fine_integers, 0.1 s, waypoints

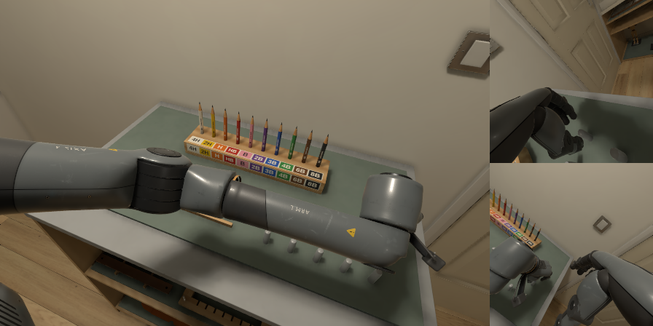R 565 -279 332, 0 1 -100, 92 38 0, 96, tips 17 -13 122, 29 106 123, 6 107 125, -18 107 121. L 638 -182 88, 5 4 -100, -96 26 -4, 32, tips 17 -23 124, 26 -71 125, 6 -71 124, -13 -40 67. Base. Camera 209 -131 562, 56 46 -69, 66 -75 4
56491,-27907,33242,-17443,-26102,-85,9600,1684,-1270,12194,2906,10596,12350,560,10699,12461,-1797,10679,12108,63764,-18229,8835,-18732,24419,-49,3173,1699,-2290,12385,2572,-7107,12456,560,-7121,12427,-1313,-4044,6650,0,0,0

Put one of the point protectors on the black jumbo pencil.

56451,-27944,33263,-17445,-26100,-84,9600,1682,-1267,12195,2905,10593,12350,560,10697,12462,-1797,10676,12109,63926,-18151,5832,-18675,24502,-224,1759,1704,-3166,12386,2546,-6329,12459,560,-6480,12428,-1316,-4054,6665,3,1,-6
